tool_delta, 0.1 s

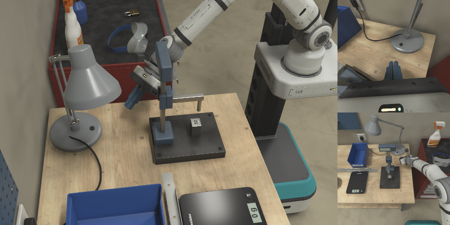R -114 851 911, -59 63 -51, -63 3 77, 2. Camera 931, 1 70 72, 100 -2 0

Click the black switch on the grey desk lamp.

R521529534501507497498
